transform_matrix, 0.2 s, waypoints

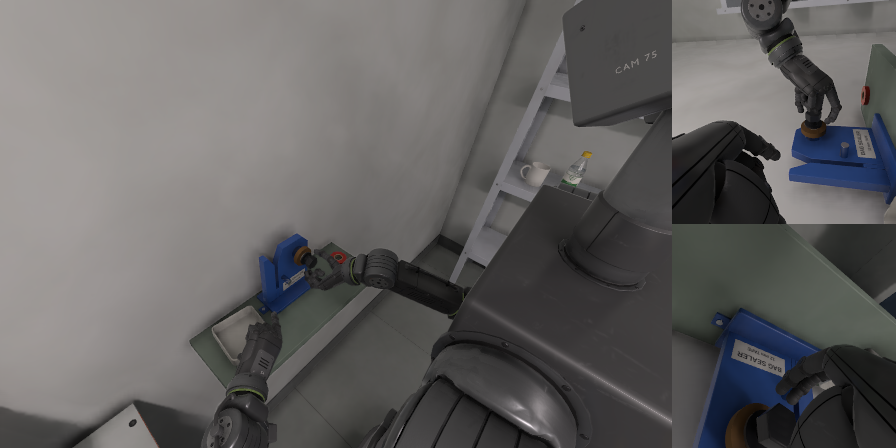R 495 -84 136, 100 -1 0, 0 42 -91, 51, tips 13 7 104, 20 70 105, 5 70 105, -9 35 51, -18 33 47. L 427 143 145, 82 -29 -50, 0 87 -50, 60, tips 13 11 103, 13 -89 104, 5 -36 63, -9 -34 55, -18 -32 50. Base. Camera 115 326 715, 48 -62 -62, -75 -66 7
right matrix: -0.008 0.004 1.000 0.495 -0.905 0.424 -0.009 -0.084 -0.424 -0.905 0.000 0.136; gripper: 0.051; thumb: 0.013 0.007 0.104; index: 0.020 0.070 0.105; middle: 0.005 0.070 0.105; ring: -0.009 0.035 0.051; little: -0.018 0.033 0.047
left matrix: -0.575 0.002 0.818 0.427 -0.409 0.865 -0.290 0.143 -0.709 -0.501 -0.496 0.145; gripper: 0.060; thumb: 0.013 0.011 0.103; index: 0.013 -0.089 0.104; middle: 0.005 -0.036 0.063; ring: -0.009 -0.034 0.055; little: -0.018 -0.032 0.050
base: 0.000 0.000 0.000

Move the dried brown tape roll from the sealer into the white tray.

right matrix: 0.001 0.001 1.000 0.495 -0.510 0.860 0.000 -0.083 -0.860 -0.510 0.001 0.137; gripper: 0.050; thumb: 0.013 0.007 0.105; index: 0.020 0.071 0.105; ring: -0.009 0.034 0.055; little: -0.018 0.033 0.049
left matrix: -0.574 0.002 0.819 0.426 -0.409 0.865 -0.290 0.144 -0.709 -0.501 -0.496 0.145; gripper: 0.061; thumb: 0.013 0.010 0.103; index: 0.014 -0.089 0.104; ring: -0.009 -0.034 0.056
